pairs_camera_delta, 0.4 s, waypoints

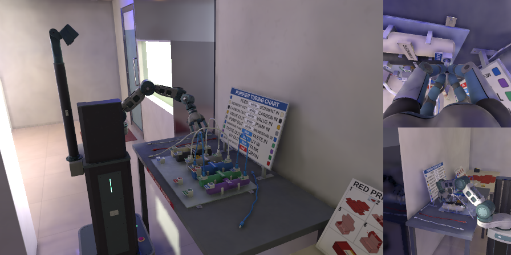R 68 54 1770, 35 91 -22, 89 -40 -20, 12, tips 0 -16 159, 16 0 159, 0 15 158, -15 0 158. Base. Camera 728, -2 -95 -32

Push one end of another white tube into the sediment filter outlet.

position x=+0 y=+0 z=+0 rotation rx=+0.5 ry=+0.0 rz=+0.1 grip=-12 thumb thumb_x=+0 thumb_y=+0 thumb_z=-2 index index_x=+0 index_y=+0 index_z=-2 middle middle_x=+0 middle_y=-8 middle_z=+0 ring ring_x=+3 ring_y=+0 ring_z=+0 | base forward=+0 left=+0 turn_left=+0.0
